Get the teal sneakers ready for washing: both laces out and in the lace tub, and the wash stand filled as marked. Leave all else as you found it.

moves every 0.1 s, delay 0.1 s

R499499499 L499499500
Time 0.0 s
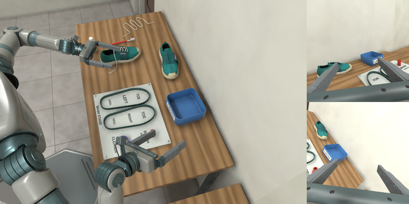C555 R514697345568537563573457447128e460733245 L452728477597510479480495402128e306728517

hold
L499497500500500499500
L500494501500500498500
R499499500 L501490502499500496500
L503485503499500495500e503500501
L503481504498501494500e503499501
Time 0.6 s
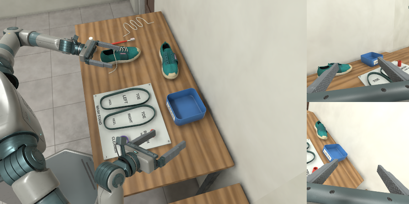C555 R514697345568537563573457447128e460733245 L452727477597509479480496402128e306728517

L504477504498501492500e504497502
L503474504498502491500
L503471503498503490500
L502469502498504490500
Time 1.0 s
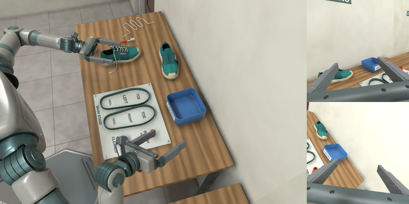C555 R514697345568537563573457447128e460733245 L454720479598500478478495403128e306727518

L501468500498505489500e506501501
L500469498499506490500
L499471496500508490500
L498473494501510492500
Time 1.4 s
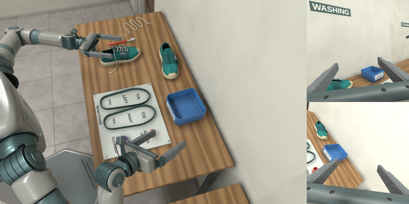C555 R514697345568537563573457447128e460733245 L454711479596489473473496404128e308727518

L496477492501511493500e507502501
L495482492502512496500e507500502
L495489491503512499500e508503501
L496497492505512502500e509501502
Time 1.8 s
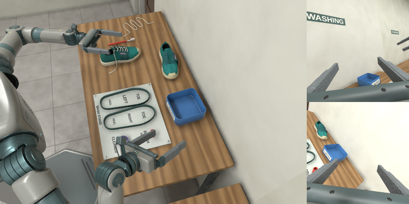C555 R514697345568537563573457447128e460733245 L454703477591481462461499408128e310727519

L497505494506511505500e508500502
L498512498507510509500e509500502
L500520503508508513500e509499502
L501527510508505516500e510499502
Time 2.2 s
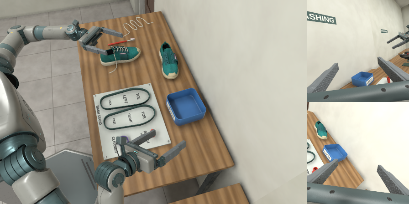C555 R514697345568537563573457447128e460733245 L453703475586488450450503414128e312727519

L503534518509502519500e509499502
L504538527508498522500e509499502
L504541536508494524500e510496503
L504542546508489526500e509497503
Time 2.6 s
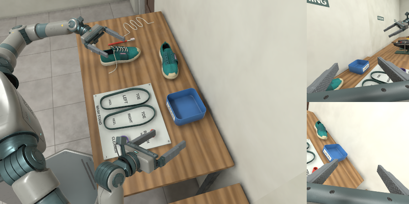C555 R514697345568537563573457447128e460733245 L454713480584509446446500416128e315727520

L503542556508484526500e509496503
L501540564507480526500e510498502
L498536572506476525500e509497502
L494532577504472524500e509497502
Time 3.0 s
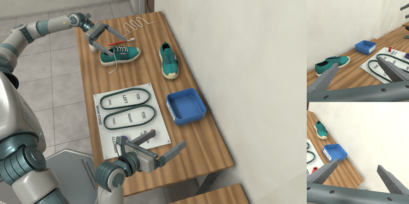C555 R514697345568537563573457447128e460733244 L455727496584538460459494409128e317726520

L490527582504469522500e509497502
L486521584503466520500e509498502
L481516585503465517500e509498502
L477510583502464514500e509498502
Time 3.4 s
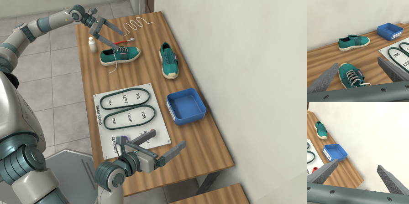C555 R514697345568537563573457447128e460733245 L453737522579560488492491401128e320725521

L474505580502464511500e508498502
L471500575502464509500e508497502
L469496570503465507500e507499501
L468493564503466505500e508498501
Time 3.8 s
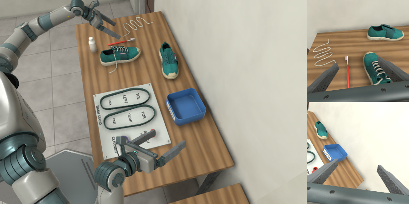C555 R514697345568537563573457447128e460733244 L445740549568571519533494406128e322724522

L467492557503468503500e507499501
L468491550502471502500e507499501
L470490542502474500500
L473489536502477500500
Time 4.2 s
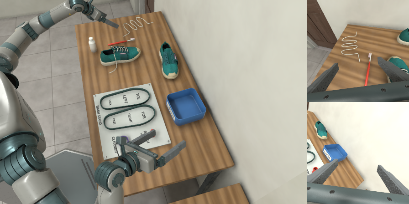C555 R514697345568537563573457447128e460733245 L435738569553573544565499424128e323723522

L476490529503480499500
L480491523502484500500
L485493517502488499500
L489495511501492500500
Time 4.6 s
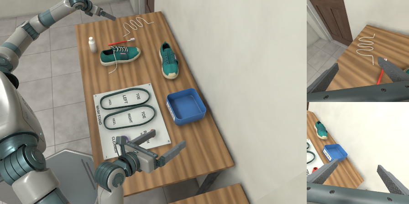C555 R514697345568537563573457447128e460733245 L427735580541572556581500441128e324723522

hold
L496498502501498500500
hold
hold
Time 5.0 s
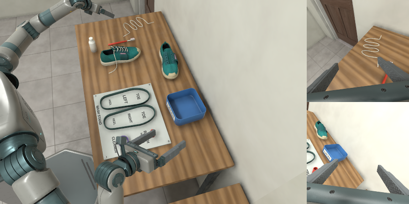C555 R514697345568537563573457447128e460733245 L424734583537571560585500447128e325722523

hold
hold
hold
L499498498
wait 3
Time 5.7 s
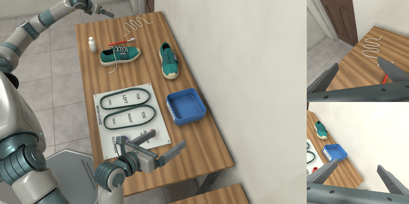C555 R514697345568537563573457447128e460733245 L424734583537571560585500447128e324722523

hold
R499496499e500498501 L499496500e503500499
R499489499e500490501 L499489500e503493499
R499480499e500481500 L499479499e503483500
R499472499e501472500 L499472499e503475500
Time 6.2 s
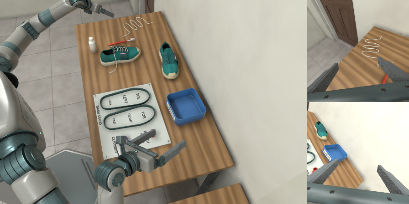C555 R514695346568537563573457447128e460732245 L424732583537571560585500447128e325722522

R499469499e501470500 L499469499e503471500
R499471499e500472501 L499471499e502472500
R499480499e499481501 L499479499e502479500
Le501488500
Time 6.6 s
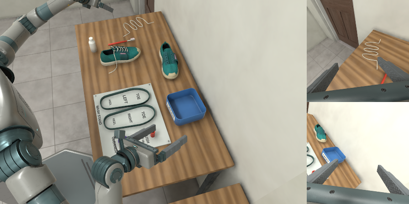C555 R514686345568537563573457447128e460723244 L424723583537571560585500447128e325713522

hold
hold
hold
R499498499 B500503496
B500511484
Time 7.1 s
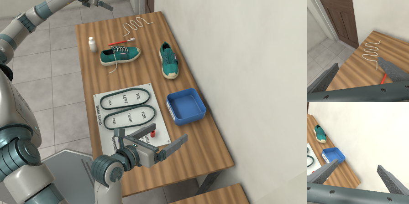C555 R514685345568538563573457447128e460720245 L424722583537571560585500447128e325710522

B501523466
B502535449
B503542438
B504544435
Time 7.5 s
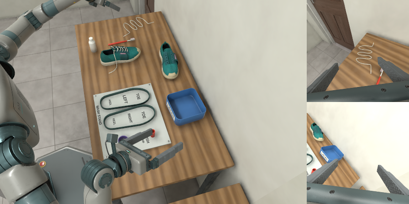C555 R509685338573537557568458441128e446720243 L439721582542570557580500440128e335710531

B503541440
B502533452
B501521468
L499496497
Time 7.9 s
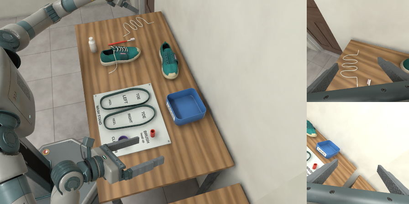C555 R496684328582538544557457430128e418720243 L468722580551571549569500428128e357710546

hold
hold
hold
hold
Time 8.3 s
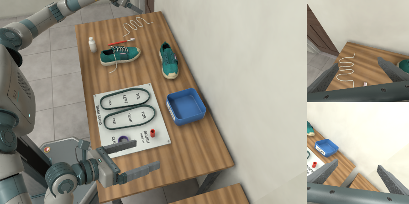C555 R494685325583537542556458429128e414720243 L473721578552571548567500426128e360710547

hold
hold
hold
hold
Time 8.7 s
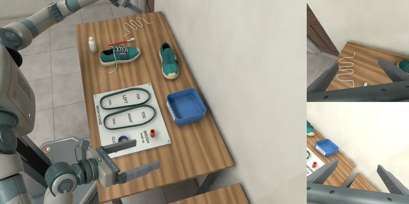C555 R494684326583537542556457429128e415720243 L472722578552571548567500426128e360710547

L495508508500500500460
L490519518500499500460
L484532530500499500460
L481540536500499500460
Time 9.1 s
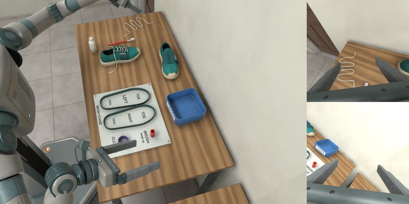C555 R494685325583537542556457429128e415720243 L471724580552571548568500426098e358710548

L479543540500498500460
L479545541500498500465
L479544542
L479545542
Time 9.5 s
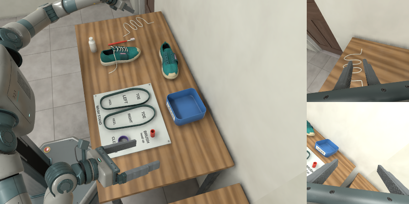C555 R494684326583537542556457429128e415720243 L465737593551571549569500427024e350712548

L478545542501498499500
L478543540
L481538536501498500500
L484531529
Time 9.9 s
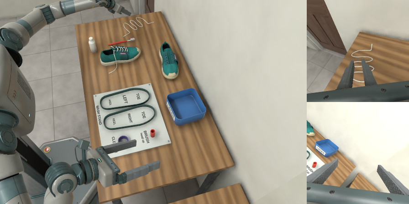C555 R494684326583537542556457429128e415720243 L459753607551571549570500429024e344714548

L490520518500499500500
hold
hold
hold
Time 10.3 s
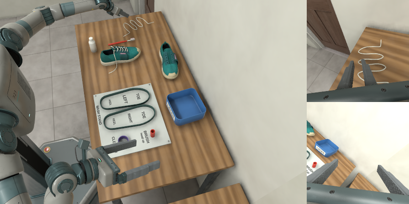C555 R494684326583537542556457429128e415720243 L455761614550571550571500429024e343715547

hold
hold
hold
L500498499
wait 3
L505510505500496500497
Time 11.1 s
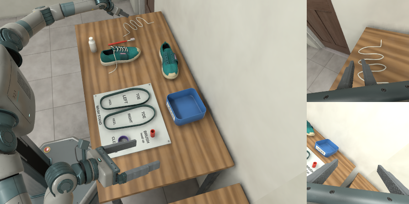C555 R494684326583537542556457429128e415720243 L455761614550571550571500430024e343715547

L511522510500492500497
L516532514500489500500
L517533515500489500500
L513528514501492500500
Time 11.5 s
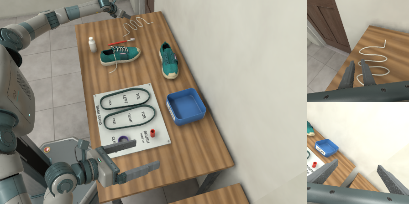C555 R494684326583537542556457429128e415720243 L459768618546571554576500435021e349720545

L509521511501495500500
L504512507
hold
hold
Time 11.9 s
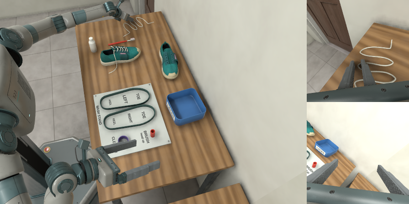C555 R494684326583537542556457429128e415720243 L462775621542571557580500440021e359725542

L500501500500500500494
hold
L500501500500500500495
hold
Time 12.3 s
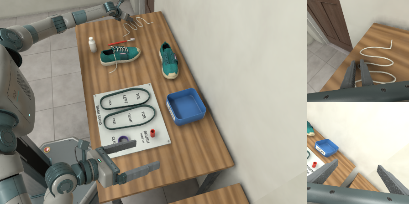C555 R494684325583537542556457429128e415720243 L462775621542571557580500440010e359725541

L500501500500500500497
hold
L499501500500500500497
hold
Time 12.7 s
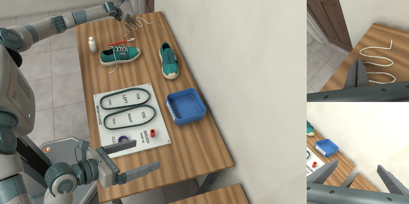C555 R494684325583537542556457429128e415720243 L462775621542571557580500440001e359725541

hold
hold
hold
L499501500500500500504
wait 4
L499488500
L500475499
L501459497500502500500
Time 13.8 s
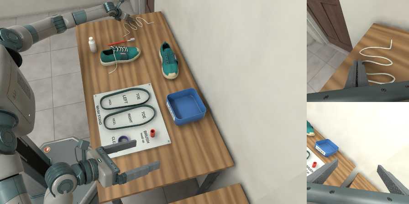C555 R494684325583537542556457429128e415720243 L462775621543570557580500440002e359725542

L502449492500504500500
L505440487500508501500
L508435481499511501500
L509432478499514501500
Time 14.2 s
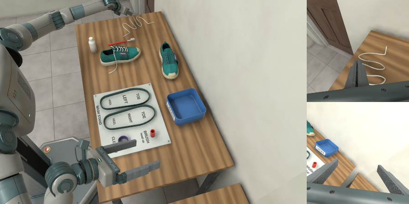C555 R494684326583537542556457429128e415720243 L463761619544570555578501437002e357719545

L510430476499515501500
L510429476500515501500
L510429476500515501500
L510430475500515501500
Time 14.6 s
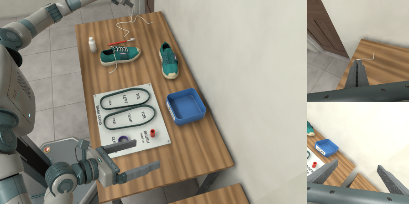C555 R494684326583537542556457429128e415720243 L466739612551571548567501426002e355710548

L511431473499515500500
L512433470499515500500
L514435465499516501500
L516438460500516501500
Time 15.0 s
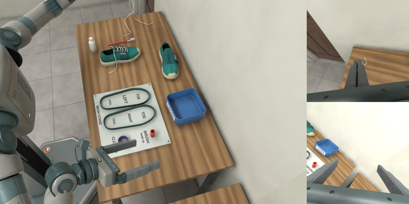C555 R494684326583537542556457429128e415720243 L470716604558572538554501416002e358702550

L518441456500517501500
L519447453500516501500
L520452451500516501500
L520458449500515501500
